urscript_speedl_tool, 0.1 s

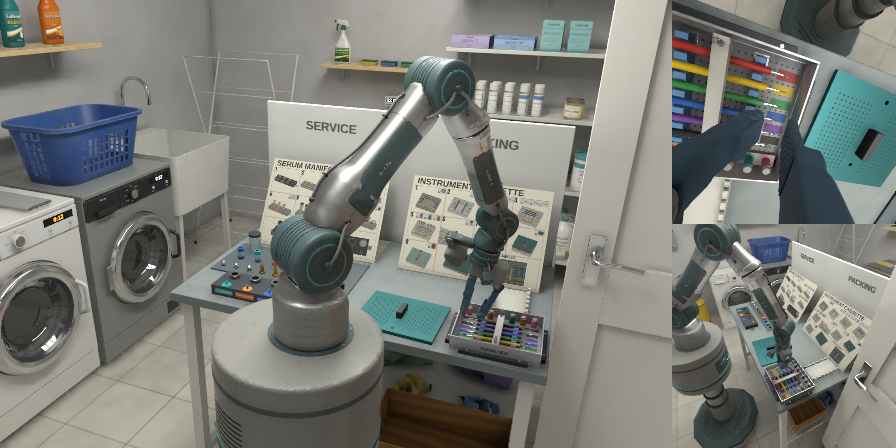R 340 715 1241, -16 99 5, -91 -17 37, 24. Base. Camera 786, 1 37 93, 100 -2 0

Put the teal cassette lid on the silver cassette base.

speedl(in_tool([-0.018, 0.263, 0.045, 0.24, -0.11, 0.02]), a=5)
rq_move(188)
set_base([0.000, 0.000, 0.00])
